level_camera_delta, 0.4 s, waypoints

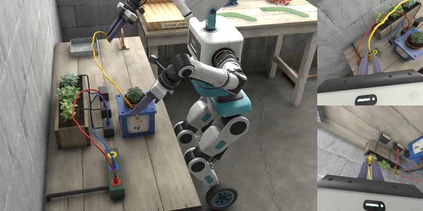R -241 782 1652, -60 76 -25, 52 13 -84, 15. L -79 786 1045, -63 77 7, 26 13 96, 15. Base. Camera 1084, 0 59 81, 100 -1 0

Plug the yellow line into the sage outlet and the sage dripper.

R456590451481515515485 L425576522515485522486 B500500500
